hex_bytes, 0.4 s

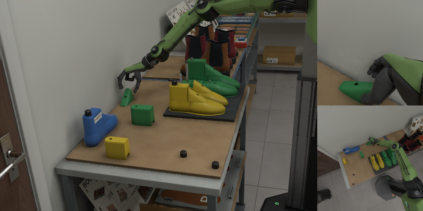R -185 672 1721, -29 95 -10, -93 -25 27, 52, tips 15 13 124, 24 80 125, 6 80 125, -10 40 66. Base. Camera 746, -3 41 91, 100 7 0

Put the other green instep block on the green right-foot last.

7B27949B37FA7FA7EE757800800800800800800800800800800800800800800800
